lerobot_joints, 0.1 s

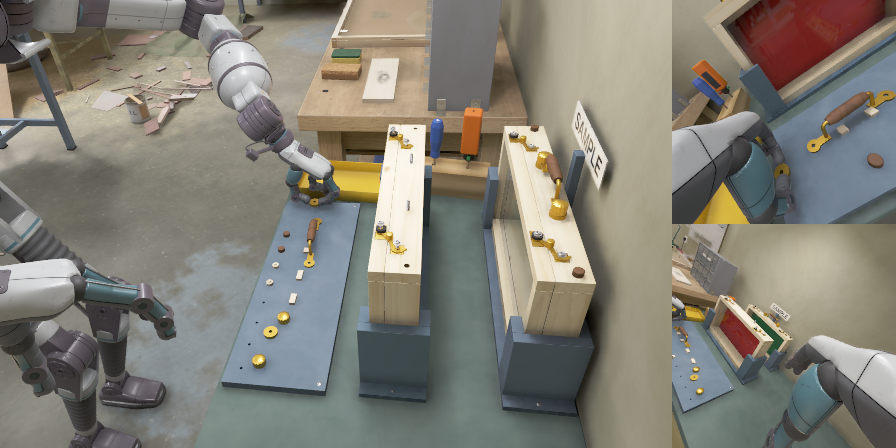R joints 74 99 -54 111 118 -34 -29, 620 -516 347, 25 15 -96, 84 46 29, 119, tips 21 -14 152, 30 130 154, 6 130 155. L joints 86 55 -92 110 28 -58 76, 689 220 9, 0 0 -100, -100 -1 0, 8, tips 24 -37 133, 27 -77 135, 9 -53 81. Torso joints 470. Base. Camera 952 -829 783, -16 77 -62, 99 15 -6
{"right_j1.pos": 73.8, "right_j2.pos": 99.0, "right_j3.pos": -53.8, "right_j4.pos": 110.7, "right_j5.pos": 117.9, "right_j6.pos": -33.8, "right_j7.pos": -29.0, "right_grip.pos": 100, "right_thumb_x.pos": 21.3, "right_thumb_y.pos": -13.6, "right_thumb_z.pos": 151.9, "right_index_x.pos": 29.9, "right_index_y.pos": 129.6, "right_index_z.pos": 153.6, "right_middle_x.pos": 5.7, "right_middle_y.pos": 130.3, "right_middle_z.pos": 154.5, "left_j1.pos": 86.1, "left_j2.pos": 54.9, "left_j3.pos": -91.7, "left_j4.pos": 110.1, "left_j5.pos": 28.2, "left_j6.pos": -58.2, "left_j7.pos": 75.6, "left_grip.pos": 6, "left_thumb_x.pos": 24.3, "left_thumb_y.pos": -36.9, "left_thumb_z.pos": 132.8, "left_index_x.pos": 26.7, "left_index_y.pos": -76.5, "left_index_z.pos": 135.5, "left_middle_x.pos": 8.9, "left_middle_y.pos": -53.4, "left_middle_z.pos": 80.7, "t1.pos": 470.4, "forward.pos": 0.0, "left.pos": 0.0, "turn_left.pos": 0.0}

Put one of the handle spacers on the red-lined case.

{"right_j1.pos": 73.8, "right_j2.pos": 99.0, "right_j3.pos": -53.8, "right_j4.pos": 110.7, "right_j5.pos": 117.9, "right_j6.pos": -33.8, "right_j7.pos": -29.0, "right_grip.pos": 100, "right_thumb_x.pos": 21.2, "right_thumb_y.pos": -13.5, "right_thumb_z.pos": 151.9, "right_index_x.pos": 30.0, "right_index_y.pos": 129.5, "right_index_z.pos": 153.6, "right_middle_x.pos": 5.7, "right_middle_y.pos": 130.2, "right_middle_z.pos": 154.5, "left_j1.pos": 87.2, "left_j2.pos": 55.7, "left_j3.pos": -90.9, "left_j4.pos": 111.6, "left_j5.pos": 29.9, "left_j6.pos": -59.6, "left_j7.pos": 74.6, "left_grip.pos": 0, "left_thumb_x.pos": 24.4, "left_thumb_y.pos": -42.5, "left_thumb_z.pos": 130.7, "left_index_x.pos": 27.4, "left_index_y.pos": -71.5, "left_index_z.pos": 132.8, "left_middle_x.pos": 8.8, "left_middle_y.pos": -54.5, "left_middle_z.pos": 79.1, "t1.pos": 470.4, "forward.pos": 0.1, "left.pos": 0.1, "turn_left.pos": 0.0}
